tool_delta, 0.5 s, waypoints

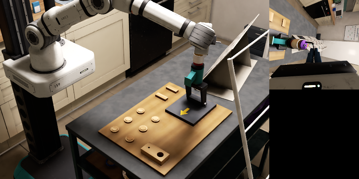R 259 619 1185, 24 50 83, 14 -86 48, 4. Base. Camera 969, -1 58 81, 100 2 0

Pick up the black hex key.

R490498502499500500496 B500500500
